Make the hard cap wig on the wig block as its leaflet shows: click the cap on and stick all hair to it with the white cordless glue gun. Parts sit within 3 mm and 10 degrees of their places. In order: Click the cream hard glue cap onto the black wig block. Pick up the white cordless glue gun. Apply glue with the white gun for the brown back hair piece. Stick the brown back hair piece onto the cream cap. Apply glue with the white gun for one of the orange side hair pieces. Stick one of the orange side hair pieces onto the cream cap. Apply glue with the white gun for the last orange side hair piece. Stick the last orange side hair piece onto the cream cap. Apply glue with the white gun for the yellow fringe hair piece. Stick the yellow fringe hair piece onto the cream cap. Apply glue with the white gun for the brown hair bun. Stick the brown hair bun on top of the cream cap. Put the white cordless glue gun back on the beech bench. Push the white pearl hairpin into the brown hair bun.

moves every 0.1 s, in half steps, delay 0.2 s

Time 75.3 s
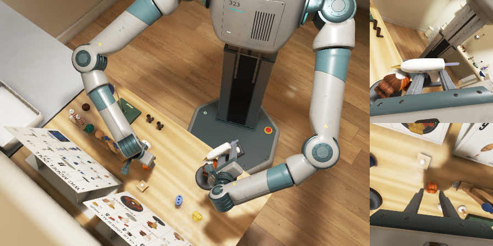C562 R447847391509598515415500553052e408745451 L531809391517545588569431522044e595748360

R503504502500502500472 L506498512
L504498511
L504498511
L506498512
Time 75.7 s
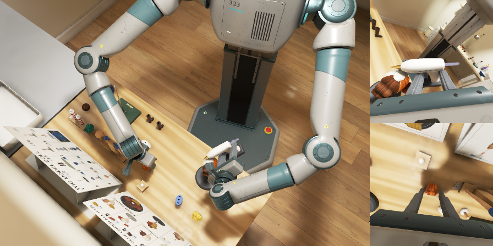C562 R448852392509598515415500553037e409747451 L532810393517545588569431522044e596749360

L507498511
R502498501499500502492 L508496509
L509494505
L509492502
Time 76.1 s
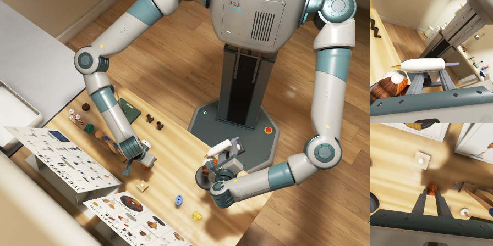C562 R448852392510598515416500554029e409747451 L532810394517545588569431522044e597749360

L508492499
L507492498
L505492496
L502494497
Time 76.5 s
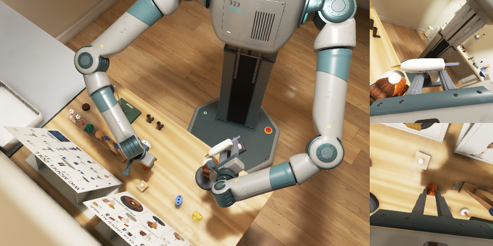C562 R448852392509598515416500554029e409747451 L533809395517545588569431522044e598749359

L499496494
L499496494
L498496493
L499498494
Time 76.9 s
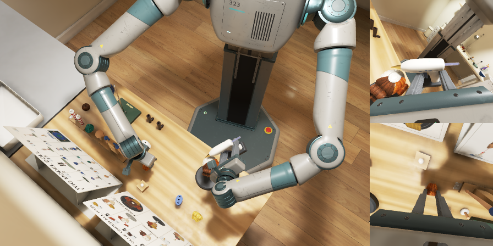C562 R448852392509598515416500554029e409747451 L533808394517545588569431522044e598748359

L501498493
L501498493
L501498493500500500504
hold
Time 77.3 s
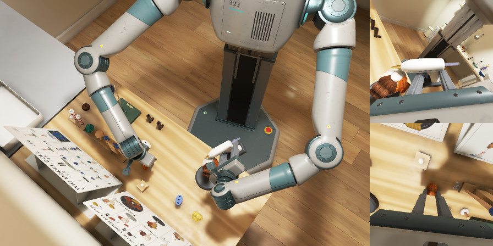C562 R448852392509598515416500554029e409747451 L533808392517545588569431522044e597748359

hold
hold
hold
hold
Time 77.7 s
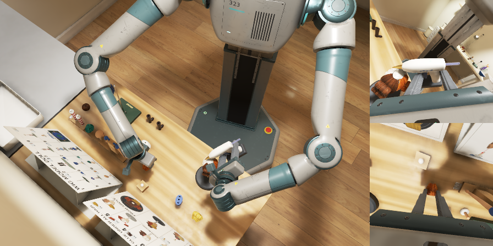C562 R448852392509598515416500554029e409747451 L533808391517545588569431522048e596748359

hold
hold
L506498499
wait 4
R507476501496490492500 L502482501
R514458498491478485500 L507468501
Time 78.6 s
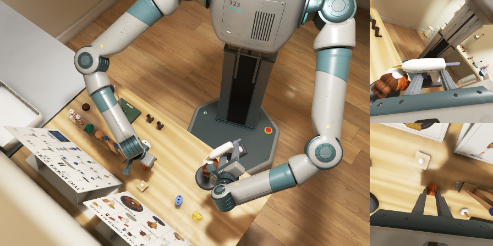C562 R448852392509598515416500554029e409747451 L533809391517545588569431522048e597748359

R526444495486464476500 L533466490e528476486
R541446496480454470500 L564476479e552476485
R552450492476448466500 L589484470
R560454491471446465500 L593490468
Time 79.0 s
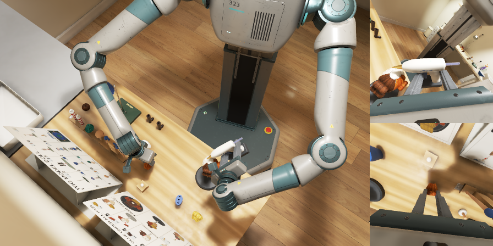C562 R450847392514598512411508545029e406744453 L534805391517545588569431522048e599746358

R564456489467446467500 L568492477
R563458491465446467500 L537494488
R563458491462448468500
R563460491460448469500
